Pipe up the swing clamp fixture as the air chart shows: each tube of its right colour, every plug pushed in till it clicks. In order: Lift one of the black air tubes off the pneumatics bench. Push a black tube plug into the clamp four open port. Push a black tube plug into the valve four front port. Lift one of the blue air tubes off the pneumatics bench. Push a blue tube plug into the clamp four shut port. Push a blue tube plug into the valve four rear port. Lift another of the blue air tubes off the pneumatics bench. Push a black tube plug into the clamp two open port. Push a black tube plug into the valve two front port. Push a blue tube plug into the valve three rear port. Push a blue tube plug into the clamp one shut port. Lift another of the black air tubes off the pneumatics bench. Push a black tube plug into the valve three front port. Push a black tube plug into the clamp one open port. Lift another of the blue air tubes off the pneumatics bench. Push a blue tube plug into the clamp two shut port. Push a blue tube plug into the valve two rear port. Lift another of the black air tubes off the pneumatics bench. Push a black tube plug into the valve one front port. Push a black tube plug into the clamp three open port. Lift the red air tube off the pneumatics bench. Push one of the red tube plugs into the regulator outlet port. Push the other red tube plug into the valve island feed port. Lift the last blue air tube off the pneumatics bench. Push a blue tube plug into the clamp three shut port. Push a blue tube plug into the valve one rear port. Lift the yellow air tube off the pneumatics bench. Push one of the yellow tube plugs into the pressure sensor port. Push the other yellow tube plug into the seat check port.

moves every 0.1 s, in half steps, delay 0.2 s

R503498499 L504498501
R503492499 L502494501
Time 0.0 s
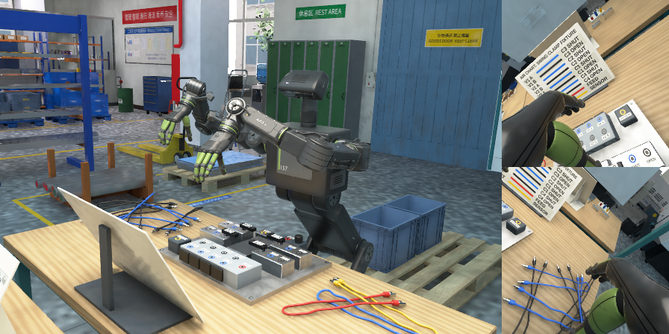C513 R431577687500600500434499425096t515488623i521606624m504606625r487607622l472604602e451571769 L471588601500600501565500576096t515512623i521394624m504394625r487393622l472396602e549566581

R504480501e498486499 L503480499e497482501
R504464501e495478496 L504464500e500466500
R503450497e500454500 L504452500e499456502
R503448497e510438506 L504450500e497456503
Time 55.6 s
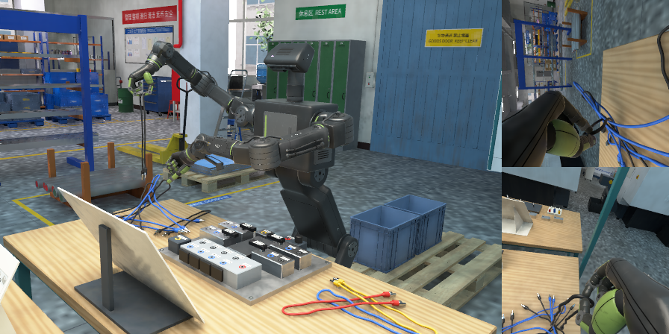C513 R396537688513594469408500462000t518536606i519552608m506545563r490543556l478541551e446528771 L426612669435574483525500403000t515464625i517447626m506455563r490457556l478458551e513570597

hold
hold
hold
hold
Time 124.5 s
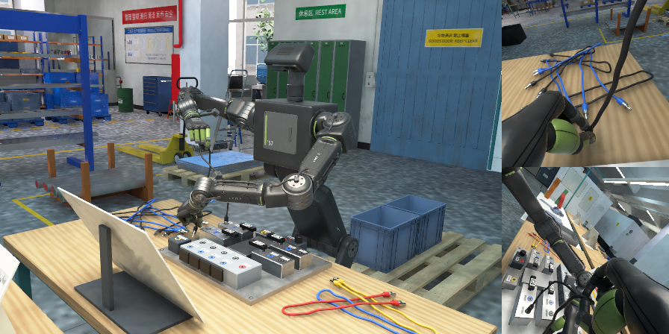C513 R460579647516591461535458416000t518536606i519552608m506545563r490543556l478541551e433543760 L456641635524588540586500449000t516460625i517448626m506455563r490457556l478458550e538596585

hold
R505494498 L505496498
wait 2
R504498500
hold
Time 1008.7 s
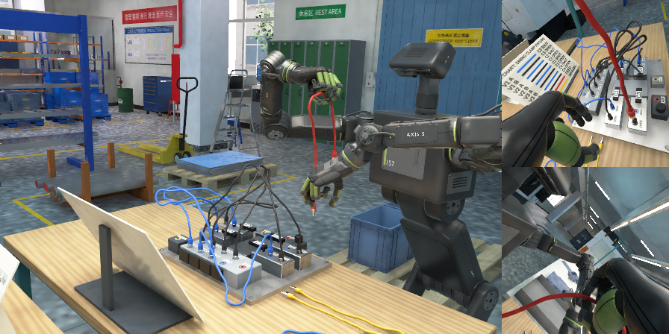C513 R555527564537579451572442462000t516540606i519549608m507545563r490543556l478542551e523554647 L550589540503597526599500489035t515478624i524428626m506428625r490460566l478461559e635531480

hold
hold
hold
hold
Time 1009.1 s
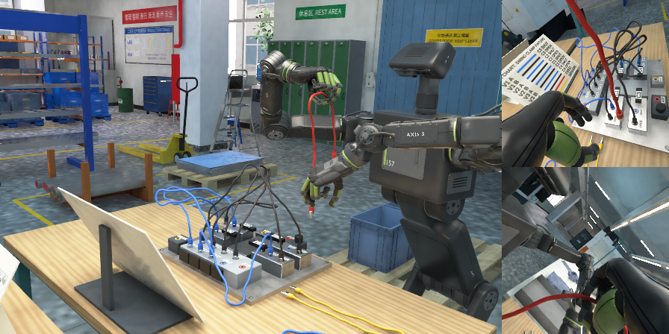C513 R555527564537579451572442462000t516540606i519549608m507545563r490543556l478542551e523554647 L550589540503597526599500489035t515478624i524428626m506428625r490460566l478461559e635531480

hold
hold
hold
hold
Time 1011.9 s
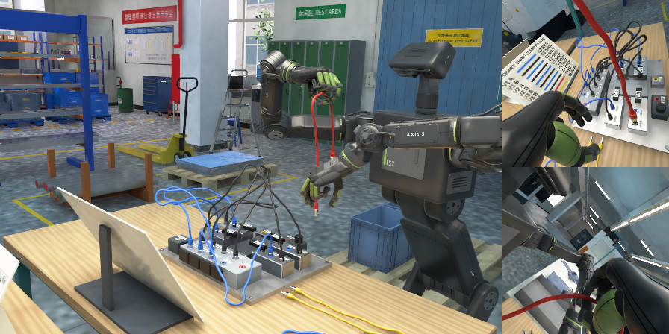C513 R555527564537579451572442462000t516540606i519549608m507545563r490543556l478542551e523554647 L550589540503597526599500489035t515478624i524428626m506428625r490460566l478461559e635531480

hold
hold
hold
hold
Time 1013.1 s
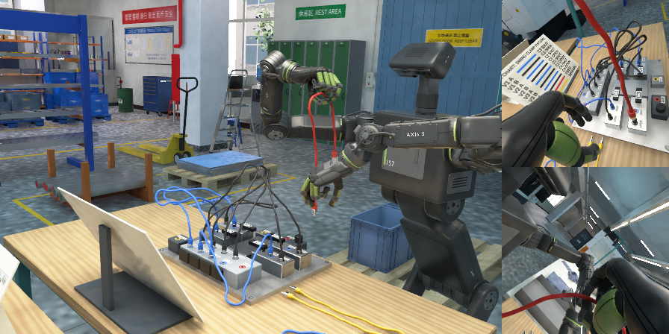C513 R555527564537579451572442462000t516540606i519549608m507545563r490543556l478542551e523554647 L550589540503597526599500489035t515478624i524428626m506428625r490460566l478461559e635531480

hold
hold
hold
hold
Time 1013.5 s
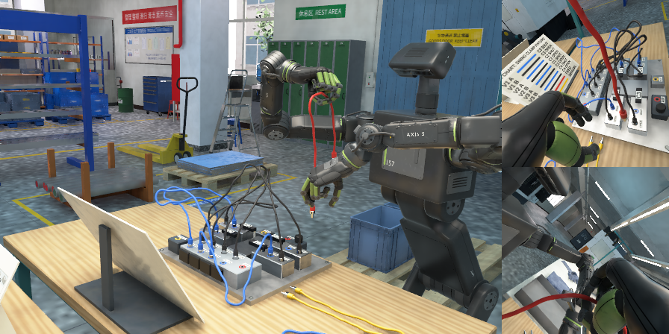C513 R555527564537579451572442462000t516540606i519549608m507545563r490543556l478542551e523554647 L550589540503597526599500489035t515478624i524428626m506428625r490460566l478461559e635531480

hold
hold
hold
hold
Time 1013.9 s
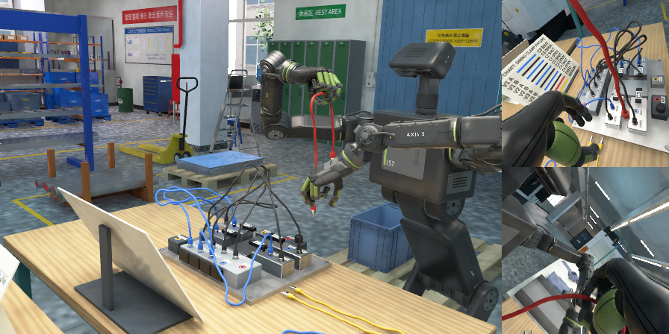C513 R555527564537579451572442462000t516540606i519549608m507545563r490543556l478542551e523554647 L550589540503597526599500489035t515478624i524428626m506428625r490460566l478461559e635531480

L498502521
L496508543
L494514560
L494516566503500499500e452490524
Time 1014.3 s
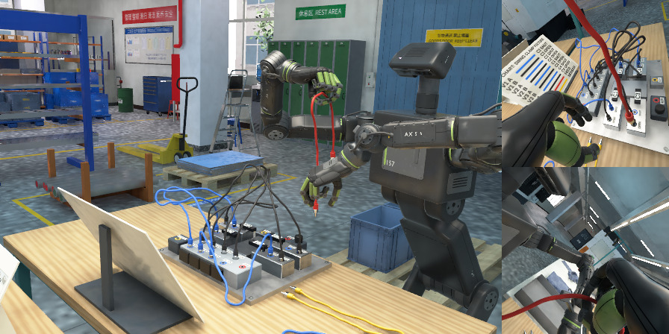C513 R555527564537579451572442462000t516540606i519549608m507545563r490543556l478542551e523554647 L549590544503597526599500489035t515478624i524428626m506428625r490460566l478461559e631530481

L498518561
L502520550
L506520534
L507518520t500499500i500501500m500501500
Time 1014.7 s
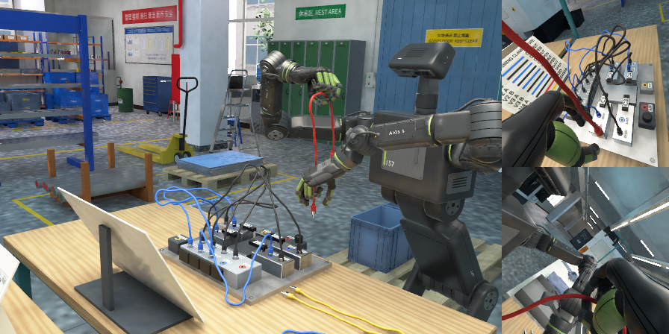C513 R555527564537579451572442462000t516540606i519549608m507545563r490543556l478542551e523554647 L548594557503596527599500489035t515478624i524428626m506428625r490460566l478461559e622529486

L510512508t500494499i499503499m500503499r500500499
L513504501t500499500i500501500m500501500r500500501
L514498497t500494499i499504499m500503499r500500499
L513498499t500502500i500500501m500500501r500500501
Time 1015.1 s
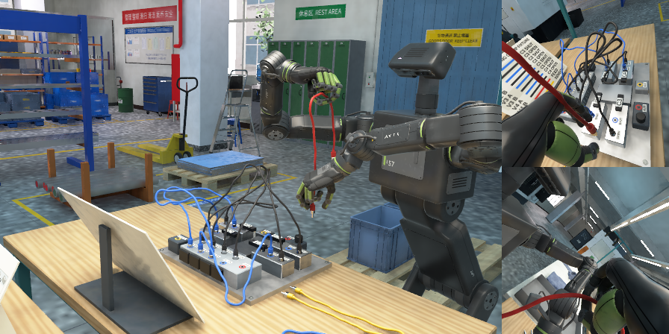C513 R555527564537579451572442462000t516540606i519549608m507545563r490543556l478542551e523554647 L549597559503596527599500489030t515475624i524430625m506430625r490460566l478461559e621531486

L511498500
L508498501i500499500m500499500
hold
hold
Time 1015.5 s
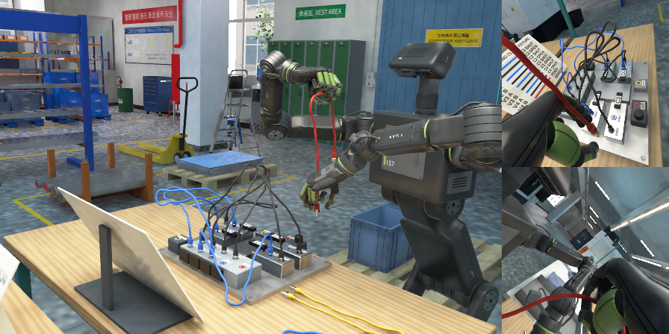C513 R555527564537579451572442462000t516540606i519549608m507545563r490543556l478542551e523554647 L551597559503596527599500489031t515476624i524430626m506430626r490460566l478461559e622531486

hold
hold
hold
L503498499
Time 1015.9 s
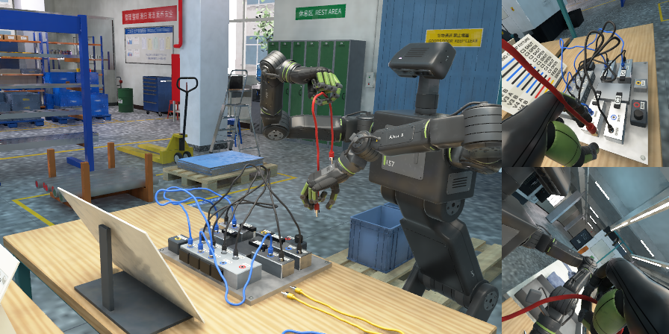C513 R555527564537579451572442462000t516540606i519549608m507545563r490543556l478542551e523554647 L551597559503596527599500489032t515477624i523431625m506430625r490460566l478461559e622531486

hold
hold
hold
hold
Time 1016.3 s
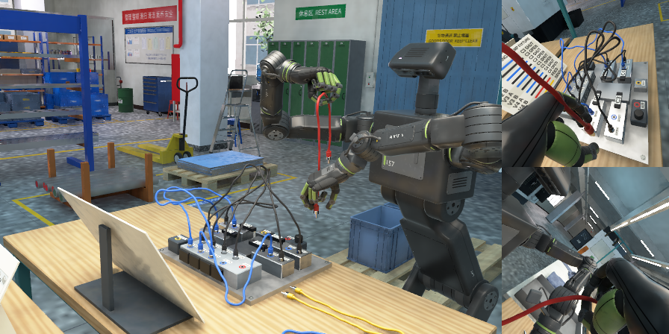C513 R555527564537579451572442462000t516540606i519549608m507545563r490543556l478542551e523554647 L551597559503596527599500489032t515477624i523431625m506430625r490460566l478461559e622531485

hold
hold
hold
hold
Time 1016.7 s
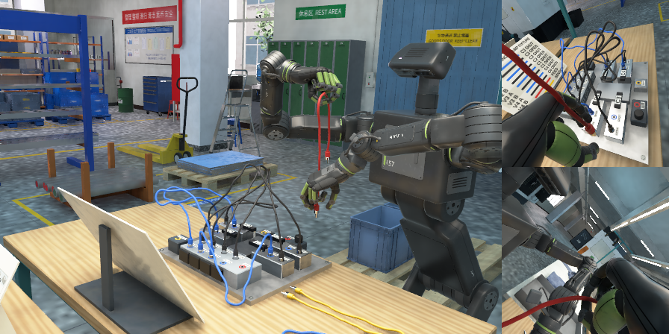C513 R555527564537579451572442462000t516540606i519549608m507545563r490543556l478542551e523554647 L551597559503596527599500489032t515477624i523431625m506430625r490460566l478461559e622531485

hold
hold
hold
hold
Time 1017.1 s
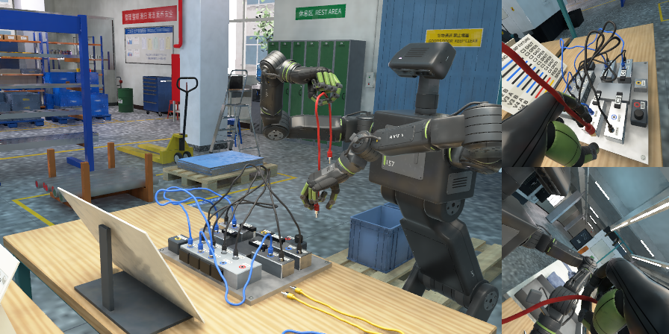C513 R555527564537579451572442462000t516540606i519549608m507545563r490543556l478542551e523554647 L551597559503596527599500489032t515477624i523431625m506430625r490460566l478461559e622531485

hold
hold
hold
hold
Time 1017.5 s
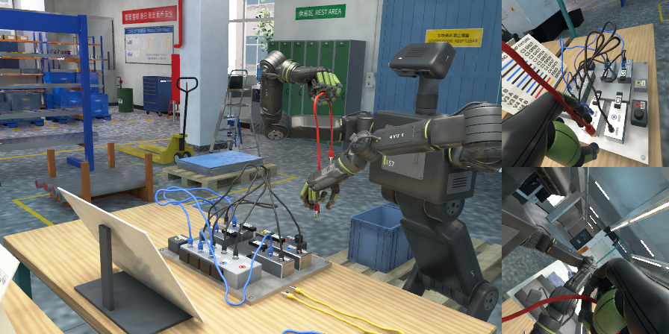C513 R555527564537579451572442462000t516540606i519549608m507545563r490543556l478542551e523554647 L551597559503596527599500489032t515477624i523431625m506430625r490460566l478461559e622531485

hold
hold
hold
hold
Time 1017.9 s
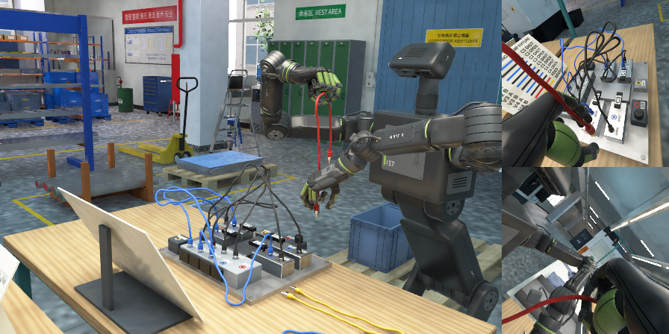C513 R555527564537579451572442462000t516540606i519549608m507545563r490543556l478542551e523554647 L551597559503596527599500489032t515477624i523431625m506430625r490460566l478461559e622531485

hold
hold
hold
hold
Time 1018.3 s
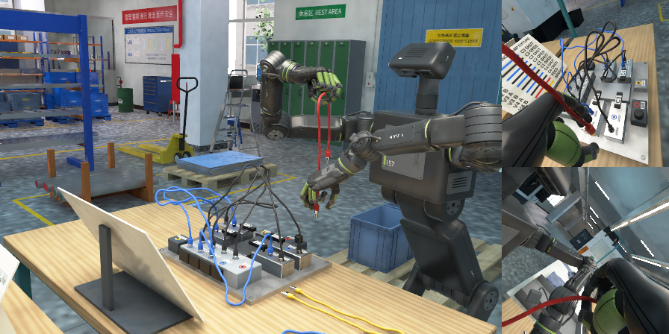C513 R555527564537579451572442462000t516540606i519549608m507545563r490543556l478542551e523554647 L551597559503596527599500489032t515477624i523431625m506430625r490460566l478461559e622531485

hold
hold
hold
hold
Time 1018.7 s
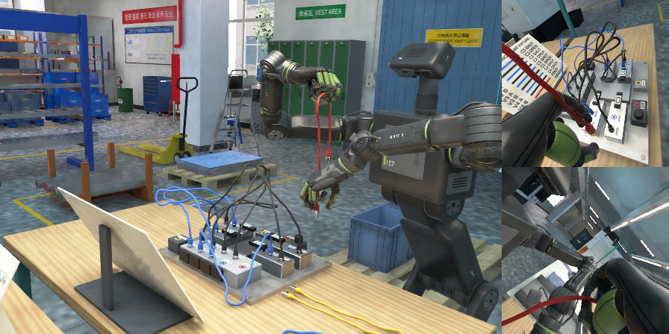C513 R555527564537579451572442462000t516540606i519549608m507545563r490543556l478542551e523554647 L551597559503596527599500489032t515477624i523431625m506430625r490460566l478461559e622531485

hold
hold
hold
hold
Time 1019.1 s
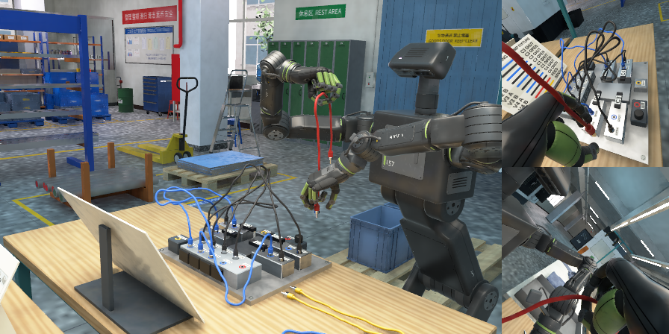C513 R555527564537579451572442462000t516540606i519549608m507545563r490543556l478542551e523554647 L551597559503596527599500489032t515477624i523431625m506430625r490460566l478461559e622531485

hold
hold
hold
hold
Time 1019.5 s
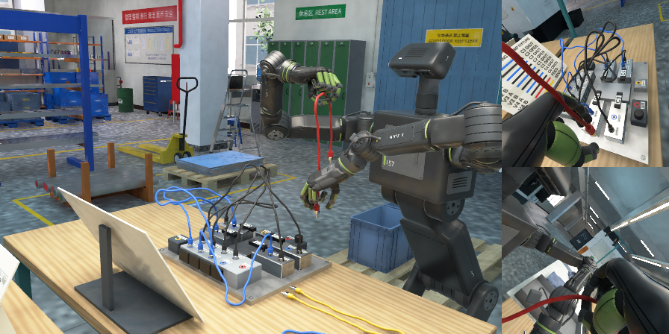C513 R555527564537579451572442462000t516540606i519549608m507545563r490543556l478542551e523554647 L551597559503596527599500489032t515477624i523431625m506430625r490460566l478461559e622531485

hold
hold
hold
hold
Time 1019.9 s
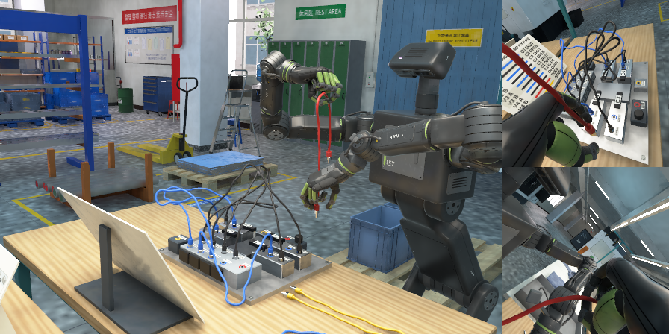C513 R555527564537579451572442462000t516540606i519549608m507545563r490543556l478542551e523554647 L551597559503596527599500489032t515477624i523431625m506430625r490460566l478461559e622531485

hold
hold
hold
hold
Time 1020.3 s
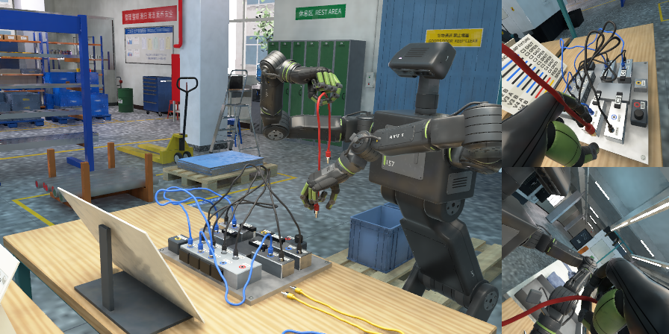C513 R555527564537579451572442462000t516540606i519549608m507545563r490543556l478542551e523554647 L551597559503596527599500489032t515477624i523431625m506430625r490460566l478461559e622531485

hold
hold
hold
hold
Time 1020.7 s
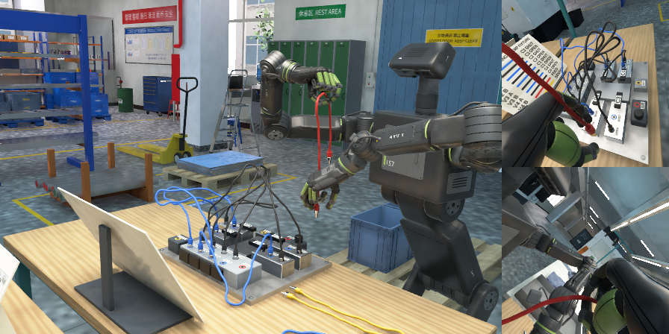C513 R555527564537579451572442462000t516540606i519549608m507545563r490543556l478542551e523554647 L551597559503596527599500489032t515477624i523431625m506430625r490460566l478461559e622531485

hold
hold
hold
hold
hold
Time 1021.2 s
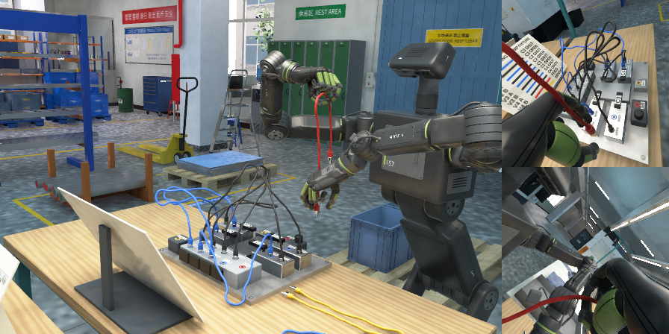C513 R555527564537579451572442462000t516540606i519549608m507545563r490543556l478542551e523554647 L551597559503596527599500489032t515477624i523431625m506430625r490460566l478461559e622531485

hold
hold
hold
hold
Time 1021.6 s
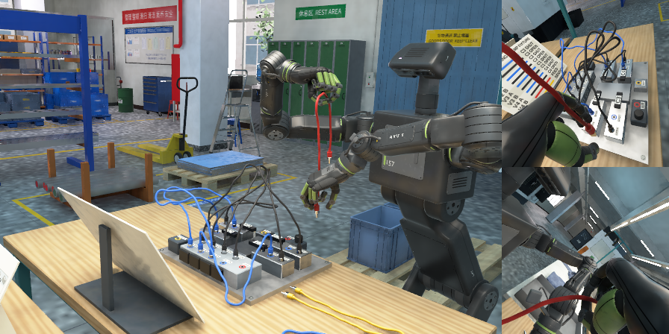C513 R555527564537579451572442462000t516540606i519549608m507545563r490543556l478542551e523554647 L551597559503596527599500489032t515477624i523431625m506430625r490460566l478461559e622531485

hold
hold
hold
hold
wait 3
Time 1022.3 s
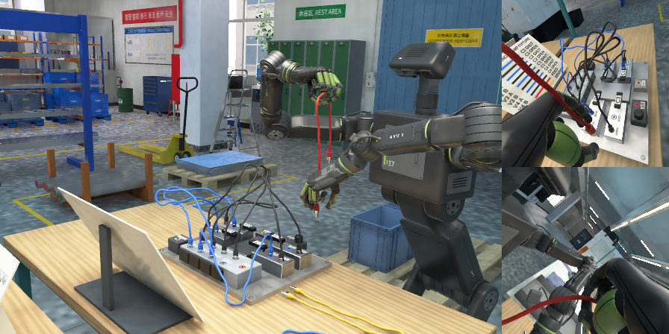C513 R555527564537579451572442462000t516540606i519549608m507545563r490543556l478542551e523554647 L551597559503596527599500489032t515477624i523431625m506430625r490460566l478461559e622531485

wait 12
L501500503t500498500i500501500m500502500
L500502504t500496500i500504500m500504500
L499502504t500496500m500504500
Lt500496500i500504500m500504500
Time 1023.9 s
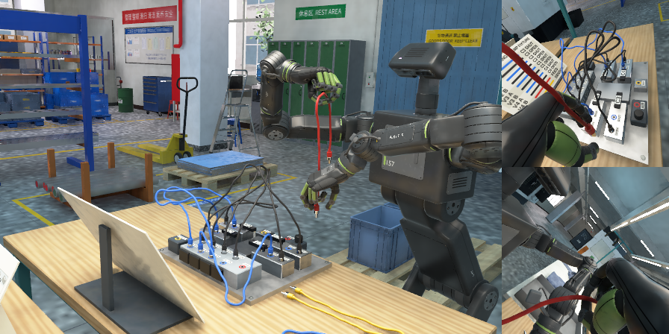C513 R555527564537579451572442462000t516540606i519549608m507545563r490543556l478542551e523554647 L551597559503596527599500489028t515475624i523432625m506432625r490460566l478461559e622531486

L499500502t500497500i500504500m500504500
L499502502t500497500i500504500m500504500
L499502502t500497500i500504500m500504500
L499502502t500497500i500504500m500504500
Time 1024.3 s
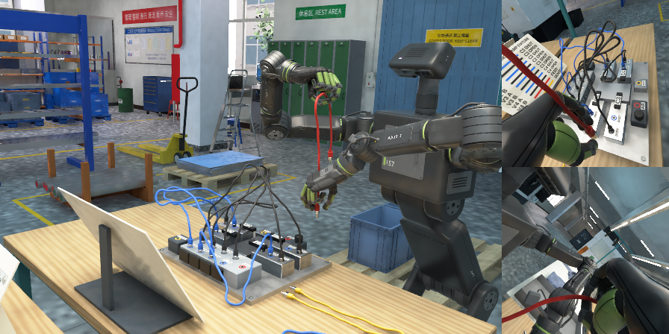C513 R555527564537579451572442462000t516540606i519549608m507545563r490543556l478542551e523554647 L550598559503596527599500489019t515471624i523437625m506437625r490460566l478461559e621531486

Lt500497500i500504500m500504500
Lt500499500i500504500m500505500
Lt500497499i500501499m500501499r500500499
Lt500490497i499504498m500504498r500500497l501500498
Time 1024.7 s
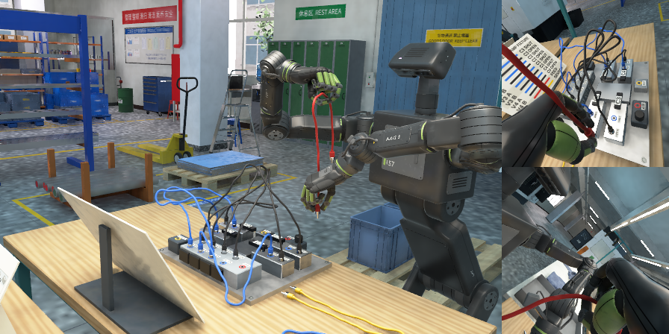C513 R555527564537579451572442462000t516540606i519549608m507545563r490543556l478542551e523554647 L550598559503596527599500489011t515468624i523442625m506443625r490460566l478461559e620532486

Lt501484495i499506498m499506497
Li499507498r500500497l501500497
Li499508498r500500497
Li498509497m500506497r500500497l500500498
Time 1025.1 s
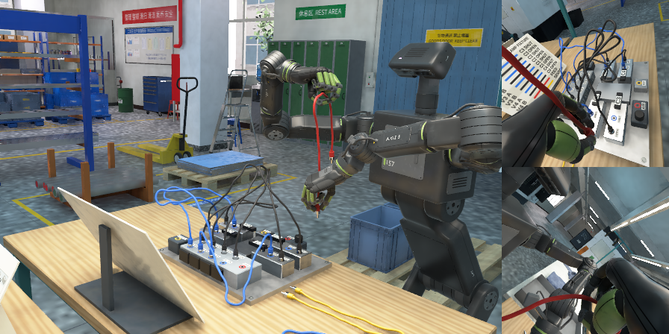C513 R555527564537579451572442462000t516540606i519549608m507545563r490543556l478542551e523554647 L550598559503596527599500489007t515464623i524442625m506443624r490460563l479461557e620532486

Lt501487496r500500497l500500498
Lr500500497l500499498
hold
Lr500499497l500499498
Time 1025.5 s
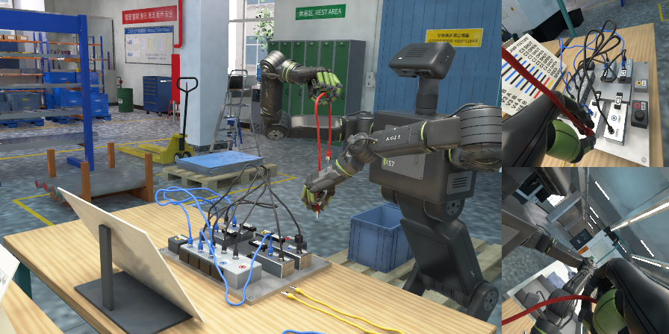C513 R555527564537579451572442462000t516540606i519549608m507545563r490543556l478542551e523554647 L550598559503596527599500489007t515465623i523443625m506444624r490460560l479460554e620532486

hold
hold
Lr500499499l500499499
hold
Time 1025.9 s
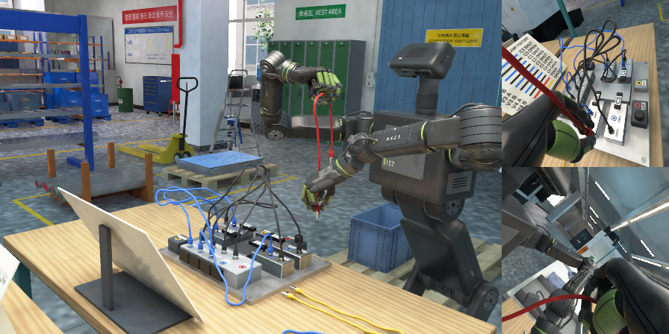C513 R555527564537579451572442462000t516540606i519549608m507545563r490543556l478542551e523554647 L550598559503596527599500489007t515465624i523443625m506444624r490459557l478459552e620532486

hold
Lm500506498r499499499
hold
hold
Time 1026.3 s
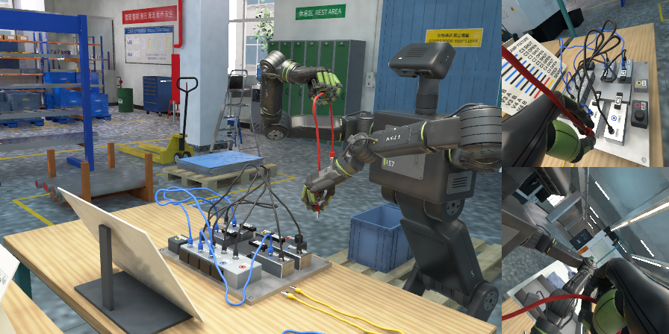C513 R555527564537579451572442462000t516540606i519549608m507545563r490543556l478542551e523554647 L550598559503596527599500489006t515465624i523443625m506444624r490458556l478458551e620532486

hold
hold
hold
hold
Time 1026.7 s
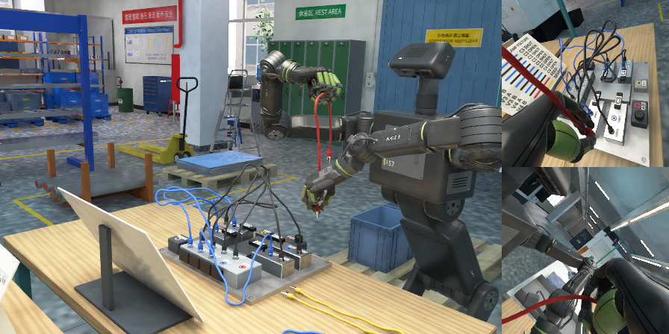C513 R555527564537579451572442462000t516540606i519549608m507545563r490543556l478542551e523554647 L550598559503596527599500489006t515465624i523443625m506444625r490458556l478458551e620532486

hold
hold
hold
R504498519 L504498519
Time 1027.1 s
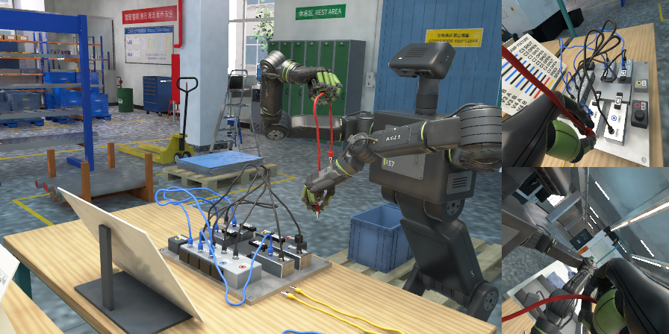C513 R555527564537579451572442462000t516540606i519549608m507545563r490543556l478542551e523554647 L550598559503596527599500489006t515465624i523443625m506444625r490458556l478458551e620532486

R506500539 L506500539
R507500554 L507500554499498502500e466494521
R507502559 L507500560499496504500e459496527
R507502560 L508500561500494504500e455504532
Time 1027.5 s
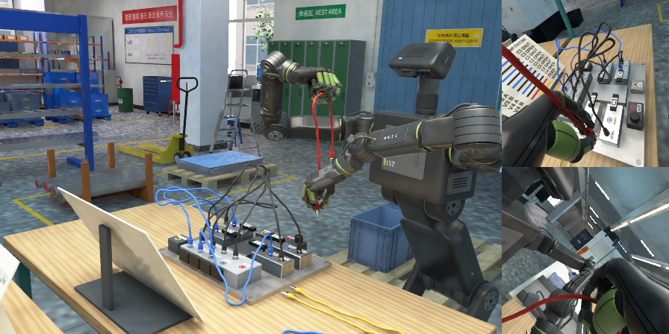C513 R556527571537579450572442462000t516540606i519549608m507545563r490543556l478542551e523556653 L551599566502596527600500490006t515465624i523443625m506444625r490458556l478458551e616531489

R507502559 L509502559500494504500e455508534
R506502556 L505502558499496504500e453506538
R502506555 L504506557499496504500e454504542
R495510556 L495508556500494506500
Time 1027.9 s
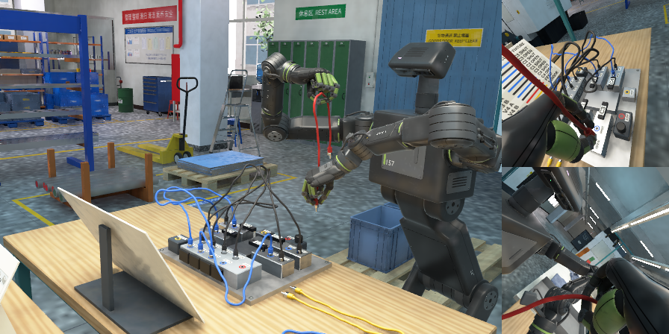C513 R556528584536579450572442462000t516540606i519549608m507545563r490543556l478542551e525558664 L552599579498596526600503494006t515465624i523443625m506444625r490458556l478458551e606532496

R490514554e515512549 L490514554
R481516548 L483518549499496504500
R477522543 L477522543498494506500
R473526537 L472526539498494506500
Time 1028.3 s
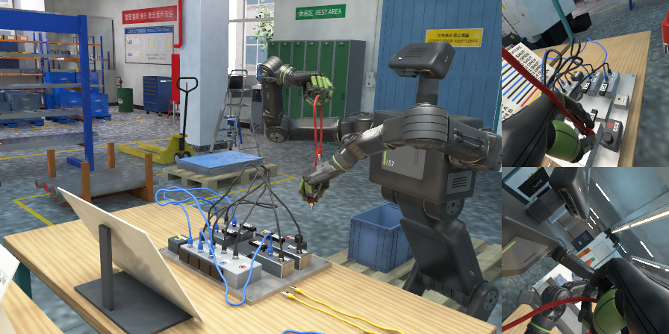C513 R553531596536579450572442462000t516540606i519549608m507545563r490543556l478542551e528561675 L549602591494597526600507498006t515465624i523443625m506444625r490458556l478458551e596535506

R468526533 L469526535499496504500
R465528529 L467528530499496504500e471524542
R465532525 L465532523500494506500
R467536513e509512514 L467536513500494506500e481546522
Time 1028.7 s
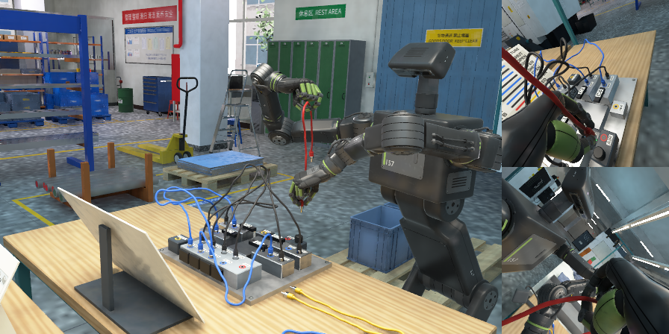C513 R546538604537579450572442462000t516540606i519549608m507545563r490543556l478542551e531565681 L541609599491597524600509501007t515465624i523443625m506444625r490458556l478458551e588540516

R472542500e506512507 L471542502499496504500e488564508
R481548493e506516507 L482548495499496504500e494582498
R491552495 L493552495498496506500e501594498
R499544497 L500544496e504582500
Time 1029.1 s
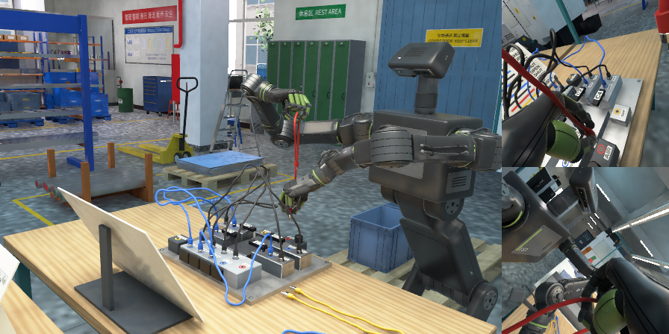C513 R539547605537579450572442462000t516540606i519549608m507545563r490543556l478542551e533568684 L534618601487596523599512505007t515465624i523443625m506444625r490458556l478458551e585554518

R503534499 L503536499
R504520500 L504522500
L503502499
hold
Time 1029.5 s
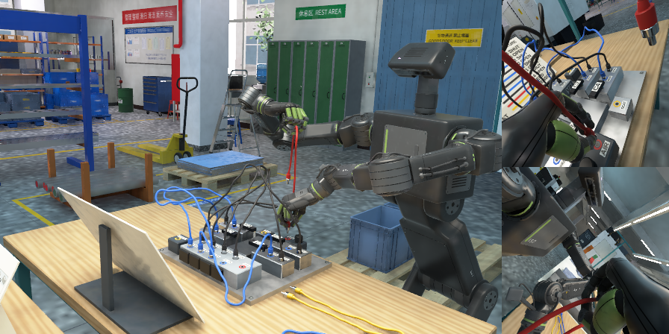C513 R538555605537579451572442462000t516540606i519549608m507545563r490543556l478542551e535571686 L534626600485596522599514506007t515465624i523443625m506444625r490458556l478458551e586566518

hold
hold
hold
hold
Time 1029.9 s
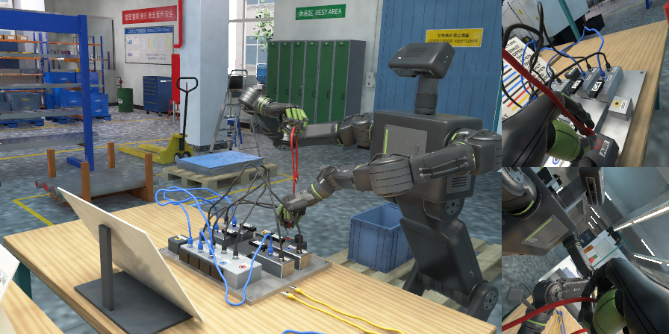C513 R538555605537579451572443462000t516540606i519549608m507545563r490543556l478542551e535571686 L534626600485596522599514506007t515465624i523443625m506444625r490458556l478458551e586565518

R503496497
hold
hold
hold
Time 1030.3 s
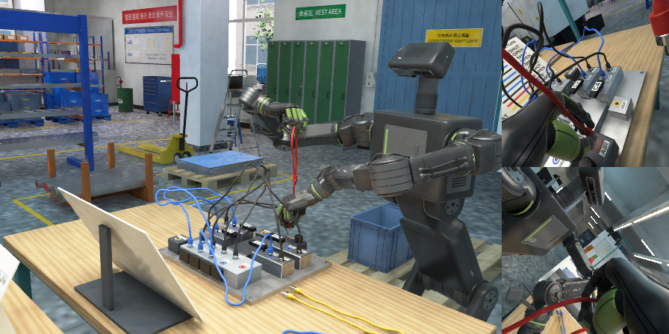C513 R538555604537579451572443462000t516540606i519549608m507545563r490543556l478542551e535571686 L534626600485596522599514506007t515465624i523443625m506444625r490458556l478458551e586565518

R504498500
hold
hold
hold
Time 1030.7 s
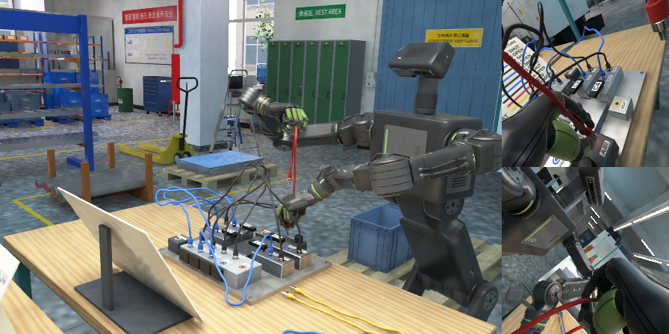C513 R538555604537579451572442462000t516540606i519549608m507545563r490543556l478542551e535571686 L534626600485596522599514506007t515465624i523443625m506444625r490458556l478458551e586565518

hold
hold
hold
hold
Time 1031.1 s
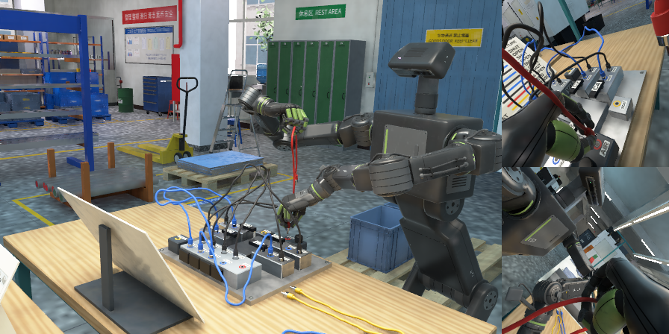C513 R538555604537579451572442462000t516540606i519549608m507545563r490543556l478542551e535571686 L534626600485596522599514506007t515465624i523443625m506444625r490458556l478458551e586565518

hold
hold
hold
Li498510496r500499500
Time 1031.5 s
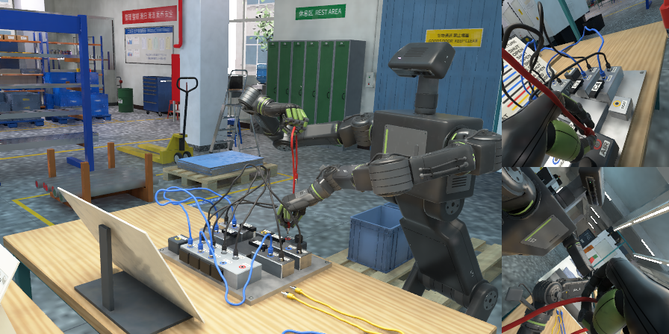C513 R538555604537579451572442462000t516540606i519549608m507545563r490543556l478542551e535571686 L534626600485596522599514506007t515465624i523443625m506444625r490458556l478458551e586565518

hold
hold
hold
hold
